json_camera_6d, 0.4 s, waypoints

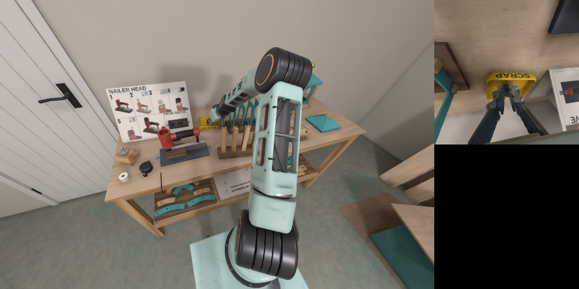R -33 -145 926, -30 15 94, -87 36 -34, 11. Base. Camera 616, 0 -69 -72
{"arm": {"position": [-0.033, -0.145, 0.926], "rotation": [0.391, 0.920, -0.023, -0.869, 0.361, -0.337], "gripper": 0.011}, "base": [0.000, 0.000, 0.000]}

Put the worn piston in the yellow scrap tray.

{"arm": {"position": [-0.033, -0.144, 0.927], "rotation": [0.391, 0.920, -0.031, -0.869, 0.358, -0.341], "gripper": 0.035}, "base": [0.000, 0.000, 0.000]}
